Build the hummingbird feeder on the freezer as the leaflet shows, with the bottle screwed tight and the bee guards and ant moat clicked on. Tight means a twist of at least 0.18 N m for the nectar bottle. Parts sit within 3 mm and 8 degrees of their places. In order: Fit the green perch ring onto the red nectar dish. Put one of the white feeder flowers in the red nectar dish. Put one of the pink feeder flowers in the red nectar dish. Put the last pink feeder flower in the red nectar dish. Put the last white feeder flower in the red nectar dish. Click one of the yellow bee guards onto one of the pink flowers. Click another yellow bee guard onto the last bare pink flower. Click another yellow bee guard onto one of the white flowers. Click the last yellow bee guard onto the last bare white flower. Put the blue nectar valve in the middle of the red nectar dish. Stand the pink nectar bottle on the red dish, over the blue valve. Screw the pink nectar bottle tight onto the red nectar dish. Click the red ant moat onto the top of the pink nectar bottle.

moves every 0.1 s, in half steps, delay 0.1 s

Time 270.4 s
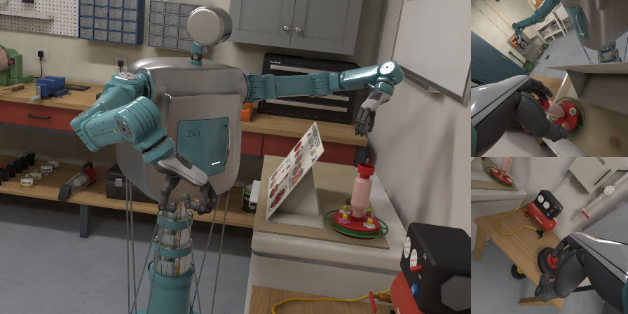C517 R486604478501600500600499502026t516518607i516575608m506544574e426576531 L622590661500600501560500580070t515496624i524411626m506410625e588564717

L502500514500494500500
hold
hold
hold
hold
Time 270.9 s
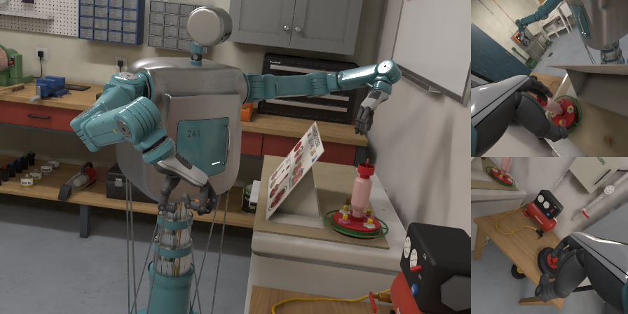C517 R486604478500600500600500502026t516518607i516575608m506544574e426576531 L623590664499600501556500583070t515496624i524411626m506410625e586565720

hold
hold
hold
hold
hold
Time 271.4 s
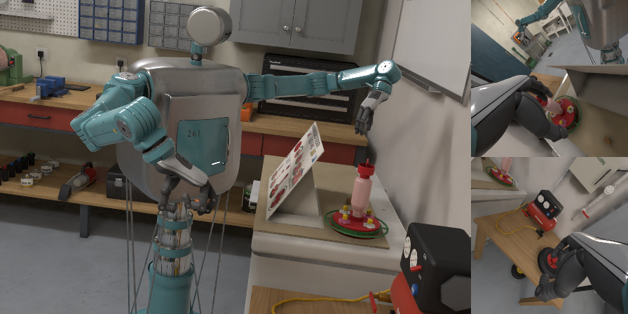C517 R486604478500600500600500502026t516518607i516575608m506544574e426576531 L623590664499600501556500583070t515496624i524411626m506410625e586565720

hold
hold
hold
hold
hold
